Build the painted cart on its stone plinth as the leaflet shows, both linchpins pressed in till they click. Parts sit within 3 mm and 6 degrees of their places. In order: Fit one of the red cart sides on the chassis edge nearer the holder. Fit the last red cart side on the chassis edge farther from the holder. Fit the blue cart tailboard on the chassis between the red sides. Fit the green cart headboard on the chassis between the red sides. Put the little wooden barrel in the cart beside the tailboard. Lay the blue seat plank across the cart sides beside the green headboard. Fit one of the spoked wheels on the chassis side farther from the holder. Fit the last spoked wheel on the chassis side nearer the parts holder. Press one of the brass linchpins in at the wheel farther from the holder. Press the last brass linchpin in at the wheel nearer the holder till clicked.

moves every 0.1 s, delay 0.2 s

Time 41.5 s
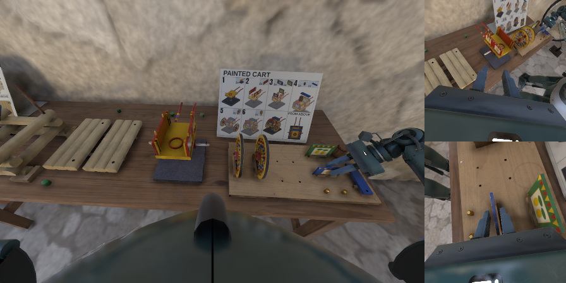C548 R607630327436576503505501600023e621580254 L406547305559564549564500423032e369549213 E500548

R501500500500501500477
hold
hold
hold
hold
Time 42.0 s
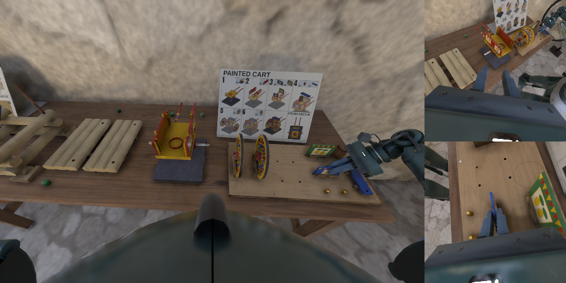C548 R607630327436576504506501600006e621581253 L406547305559564549564500423032e369549213 E500548

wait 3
R500490500
R499478500
R495467500
R489461500500499500500
R480459500e505493497
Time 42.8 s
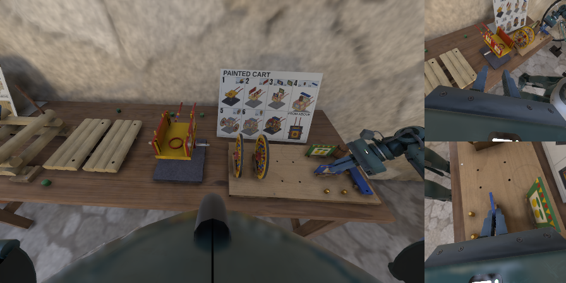C548 R607626327436577504506501600005e622579253 L406547305559564549564500423032e369549213 E500548

R470459501500500500500e503496498
R462464501e501498501
R457467501500500500500e499499505
R455471501e496502509
R454474501500500499500e494504513
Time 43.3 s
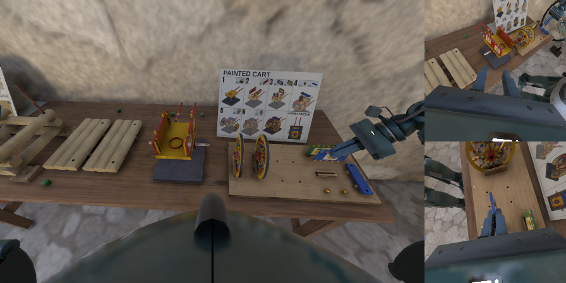C548 R594605327437577503506501600005e625575252 L406547305559564549564500423032e369549213 E500548

R452477501
R451478501
R451479502
R451480502500500500500
R450482501
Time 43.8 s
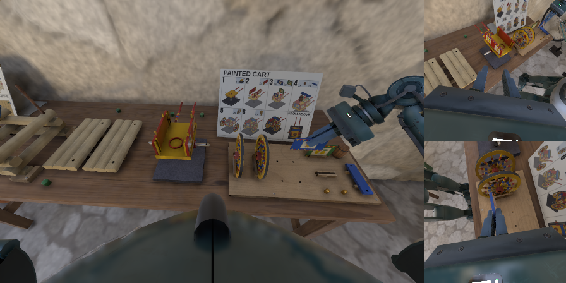C548 R569591328438578503506500600005e621577259 L406547305559564549564500423032e369549213 E500548

R449483501500500500500
R449484501500500500500e474505532
R449485502500500499500e471504533
R448487502e469501533
R448488502e468499531
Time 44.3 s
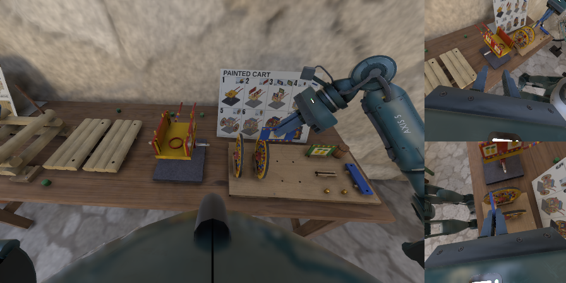C548 R542581328438579503506500600005e611579275 L406547305559564549564500423032e369549213 E500548

R448489501500500500500e466498529
R448490501
R447492502500500499500
R447493502
R447495502
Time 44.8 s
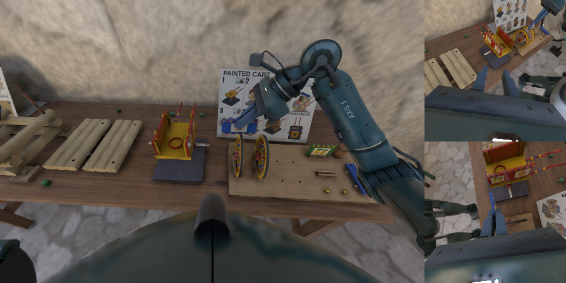C548 R514575329440580503506500600005e593578291 L406547305559564549564500423032e369549213 E500548

R447497501e458494517
R447501501500500500500e458496513
R448505502500500499500e459495510
R451512502
R456517501
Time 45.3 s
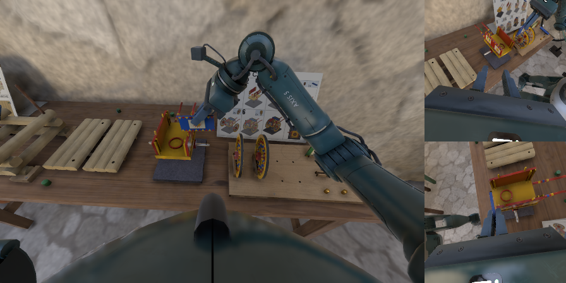C548 R485573330441580503505501600005e571575302 L406547305559564549564500423032e369549213 E500548

R470521501
R484520501
R495513501
hold
R501501500
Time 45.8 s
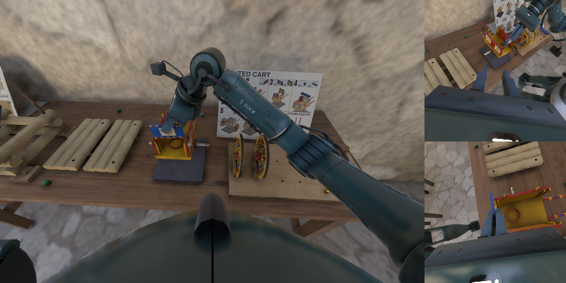C548 R465581330441581503505500600005e558575303 L406547305559564549564500423032e369549213 E500548

hold
hold
R501502501500501499500
R502503501
R501504501
R500505500
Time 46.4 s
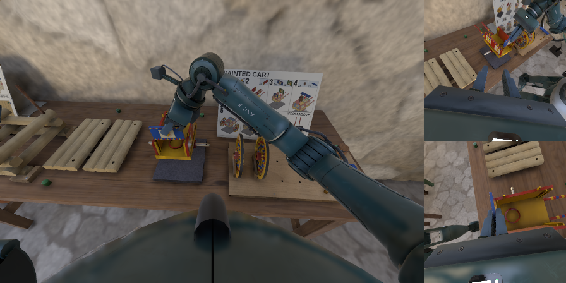C548 R465583330441581503506500600005e558576303 L406547305559564549564500423032e369549213 E500548

R500505500
R500503500
R498502500
R497501500
R498501500
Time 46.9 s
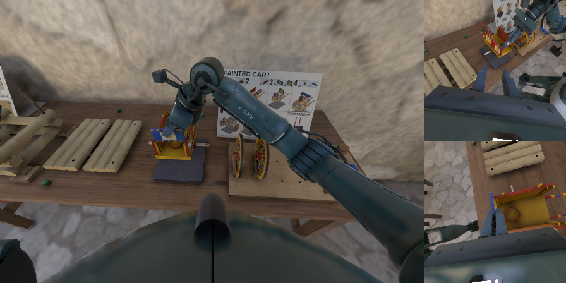C548 R465585331442581503506500600005e558577302 L406547305559564549564500423032e369549213 E500548

R499502500501500501500
R500503500501500503500
R502503500500500504500
R503504500500500504500
R502504500500500504500
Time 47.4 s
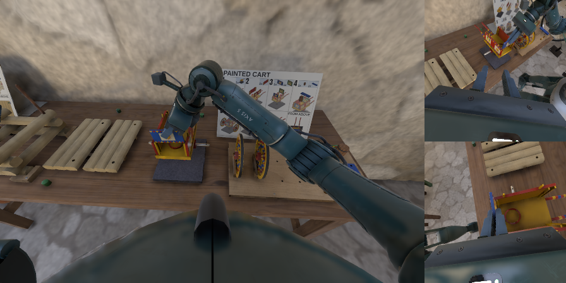C548 R465586331440580504506499600005e558578302 L406547305559564549564500423032e369549213 E500548

hold
R500501500
hold
hold
R500508500
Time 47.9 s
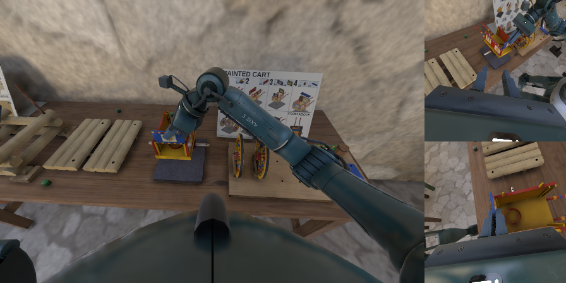C548 R465588331436577504506500600005e561581300 L406547305559564549564500423032e369549213 E500548

R500515500
R501519500
R501519500e501511493
R500518500
R500516500
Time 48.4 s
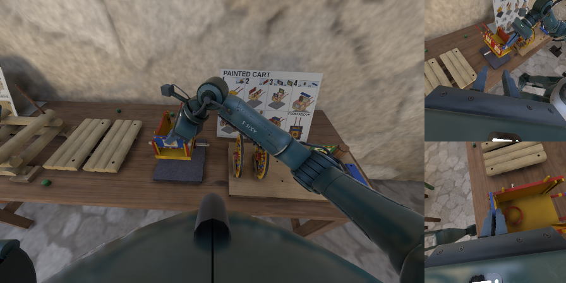C548 R466594331436577504506500600005e562583298 L406547305559564549564500423032e369549213 E500548

R500512500
R500509500
R500505500
R501503500
hold
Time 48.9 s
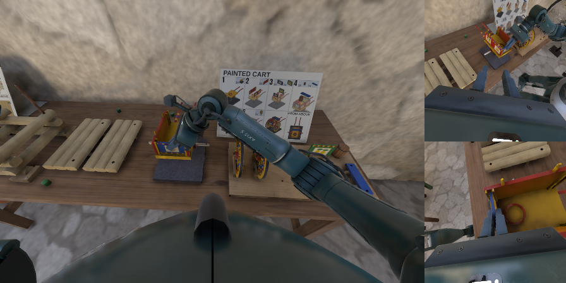C548 R465600331436576504506500600005e562587296 L406547305559564549564500423032e369549213 E500548

hold
R500500500500500500500
hold
hold
hold
R500500500500500500511
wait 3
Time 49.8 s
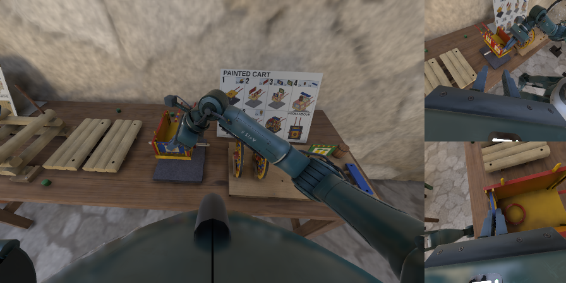C548 R465600331435576504506500600013e562587296 L406547305559564549564500423032e369549213 E500548

hold
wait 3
R500491500500500499500
R502480500
R508469501
R517464502
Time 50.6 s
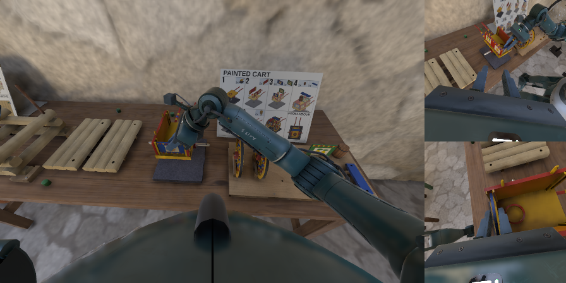C548 R466597331436577504506500600016e562586296 L406547305559564549564500423032e369549213 E500548

R531470504
R543480505500500500506
R550490506e535501492
R551497506e535504488
R551502506
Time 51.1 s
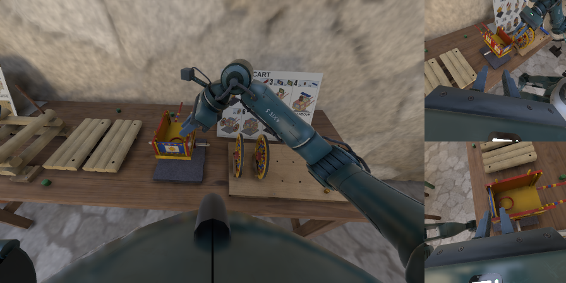C548 R481583333436577505507499600022e571580299 L406547305559564549564500423032e369549213 E500548

R552505506
R551506506
R551508506
R551509507
R551510507500500500500
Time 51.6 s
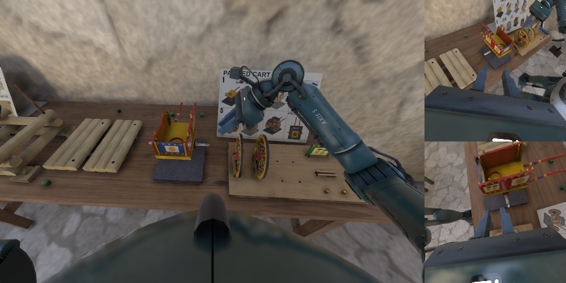C548 R509585336436577504506500600022e590581291 L406547305559564549564500423032e369549213 E500548

R551510506e525500479
R550511506
R549512506
R550512507
R550512506
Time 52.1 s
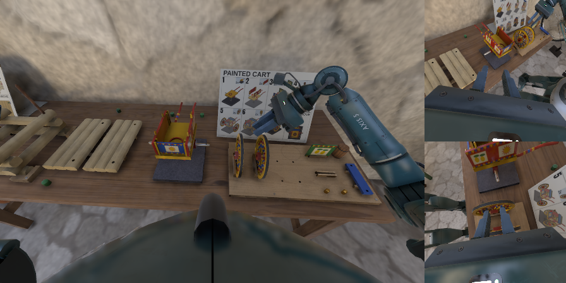C548 R539591340436577504506500600022e608580278 L406547305559564549564500423032e369549213 E500548

R550512506
R550513506
R549513506
R549514506
R550514506
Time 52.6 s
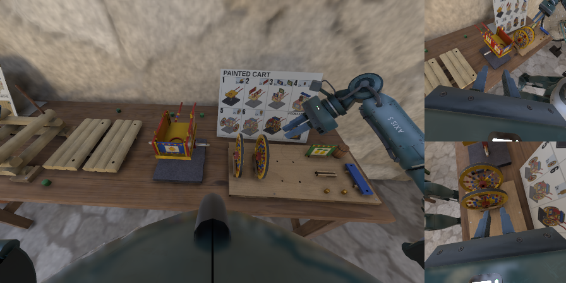C548 R563597343436577504506500600022e615577271 L406547305559564549564500423032e369549213 E500548

R549514506
R549514506
R549515506
R549515506
R547515506
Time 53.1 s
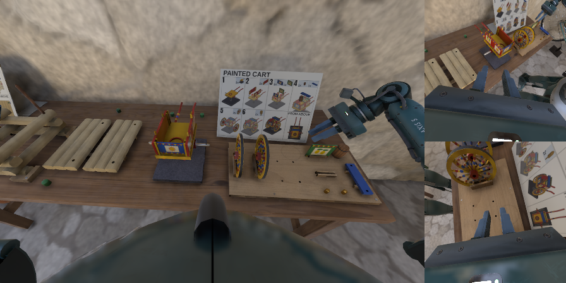C548 R593606346436577504506500600022e618572270 L406547305559564549564500423032e369549213 E500548

R544515506501500500500
R534512505
R524509504
R512504502
hold
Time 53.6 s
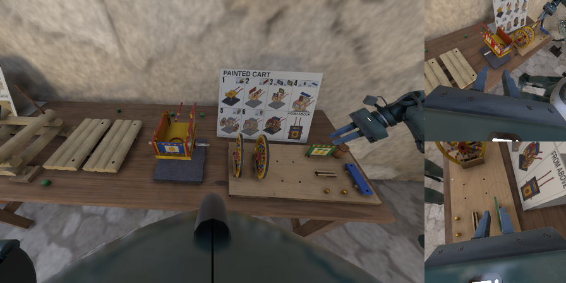C548 R613612349436576505506499600022e616567278 L406547305559564549564500423032e369549213 E500548

hold
hold
R496508501499500500500
R492516502498499499500
R489521502
R489521502
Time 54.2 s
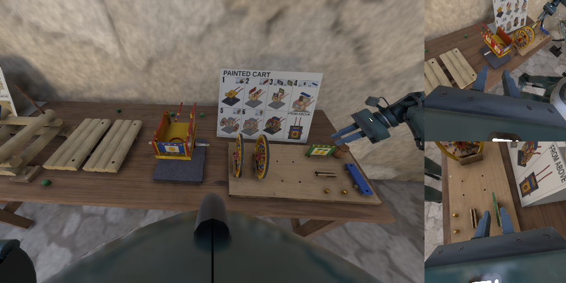C548 R614614349436577504506500600022e614566281 L406547305559564549564500423032e369549213 E500548

R489519501
R492515501
R496508500
hold
R500500500
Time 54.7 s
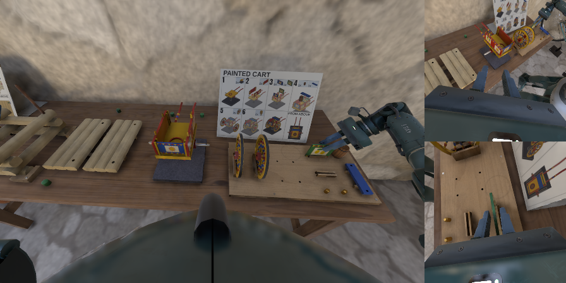C548 R609624350437578503505501600022e611570282 L406547305559564549564500423032e369549213 E500548

R500500500499500500478
hold
R500500500500500500500
hold
hold
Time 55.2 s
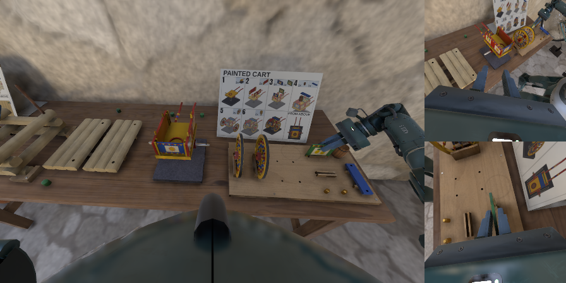C548 R608625350437578502505502600009e611570282 L406547305559564549564500423032e369549213 E500548

hold
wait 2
R500490500
R498480501
R490471501
R481467502e507503490
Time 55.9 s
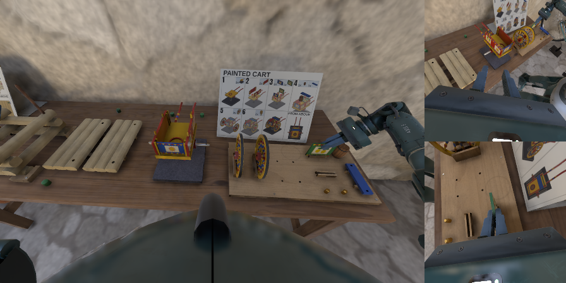C548 R608622350437578502505502600005e612570281 L406547305559564549564500423032e369549213 E500548

R470467503500500500500
R462468504
R457471505500500500500
R456473505
R454475505500500500500
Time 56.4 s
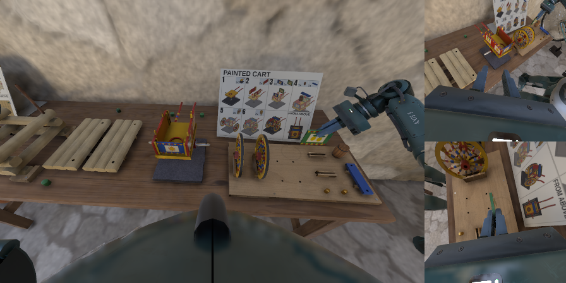C548 R594605352438578503506501600005e615571277 L406547305559564549564500423032e369549213 E500548

R454476506
R454477506
R453478506500499500500
R453479506500499499500e481501518
R452480506
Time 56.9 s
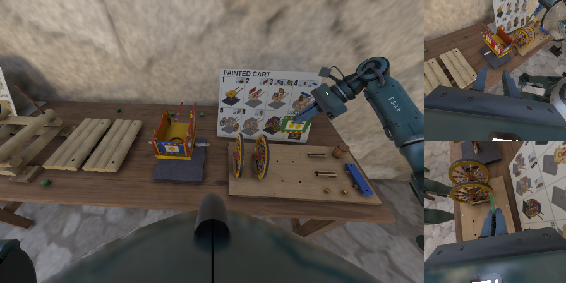C548 R569592354438578503506501600005e611571281 L406547305559564549564500423032e369549213 E500548

R452480506
R452481505
R452482506500500500500
R451483506
R451484506
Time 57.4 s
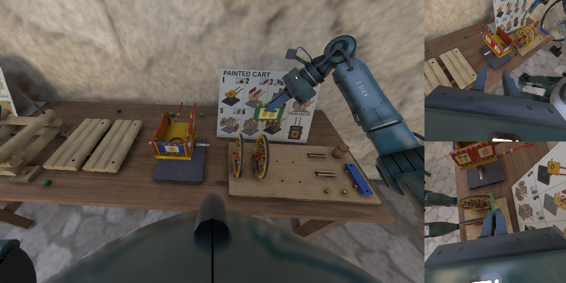C548 R543581357439579502505501600005e601571291 L406547305559564549564500423032e369549213 E500548

R451485506500501499500
R450486506e466492519
R450486506
R450488506
R450490506
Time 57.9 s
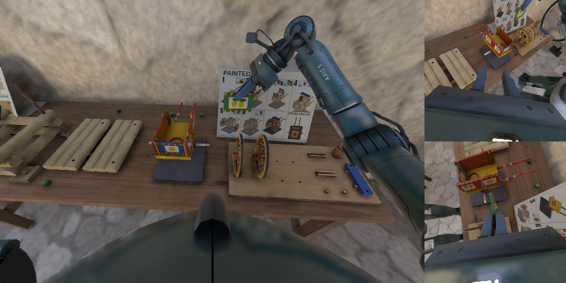C548 R516573361440580502506501600005e585566302 L406547305559564549564500423032e369549213 E500548

R449492505
R449493506500500499500
R448496506
R449501506
R452508505501500500500
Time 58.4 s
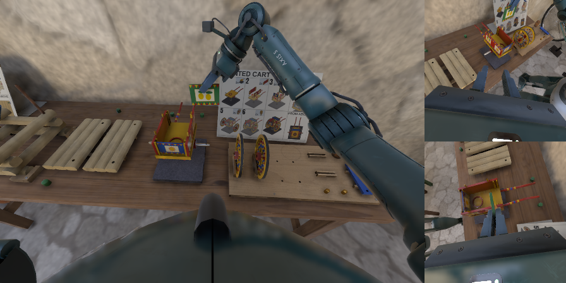C548 R489568364441581502505501600005e566559309 L406547305559564549564500423032e369549213 E500548

R457513505
R469517504
R483518503500500500500
R494512502
hold
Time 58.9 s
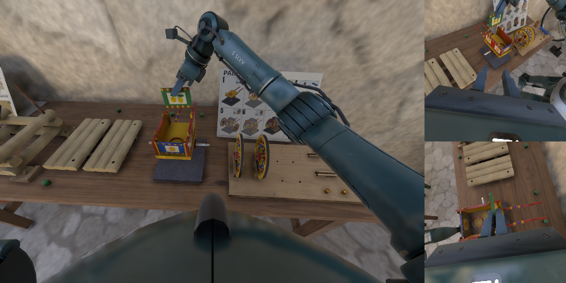C548 R467574366441581503505500600005e547553310 L406547305559564549564500423032e369549213 E500548

hold
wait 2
R501502500500500499500
R502504501
R502505501
R501505501500501500500
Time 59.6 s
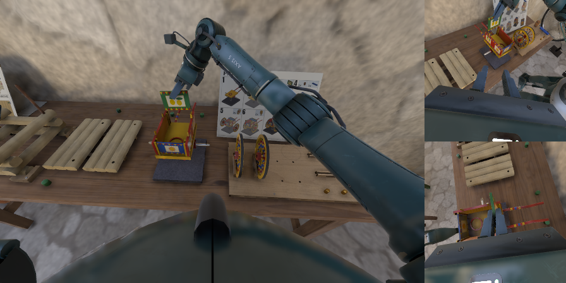C548 R467576367442581503505500600005e545553310 L406547305559564549564500423032e369549213 E500548

R500505501e498505499
R500505500
R500504500
R500503500
R498502500
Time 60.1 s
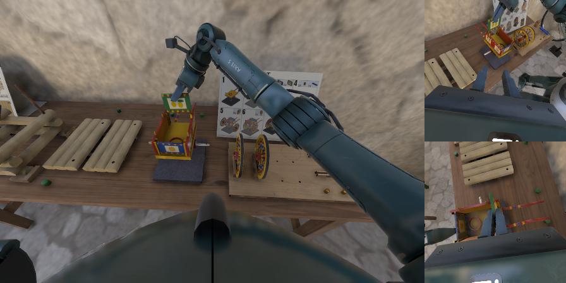C548 R467579367442581503506500600005e545555309 L406547305559564549564500423032e369549213 E500548

R497501500
R498501500
R500502500500500501500
R502503500500500502500
R503503500500500503500
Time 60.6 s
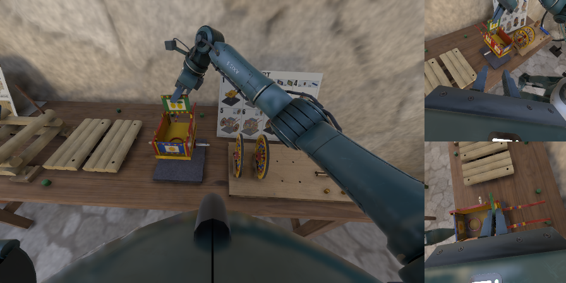C548 R466580367442581503506500600005e544555309 L406547305559564549564500423032e369549213 E500548

R502503500501500504500
R502504500501500504500
R502503500
hold
R500500500
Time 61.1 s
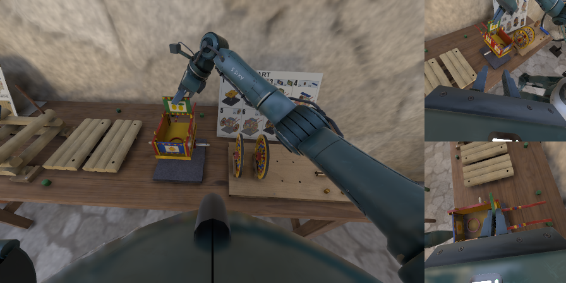C548 R467582367437578504506500600005e548560308 L406547305559564549564500423032e369549213 E500548

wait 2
R500506500
R500514500
R500519500
R501518500
R501518500
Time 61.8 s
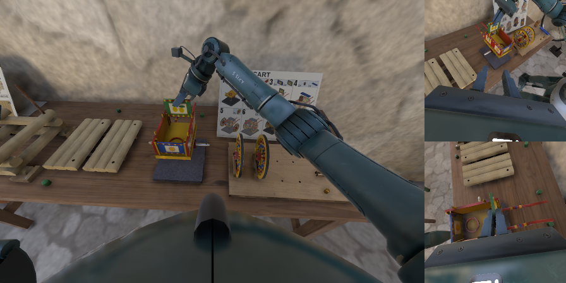C548 R467585367437578504506500600005e548561308 L406547305559564549564500423032e369549213 E500548

R500516500
R500514500
R500510500
R501505500
R501503500
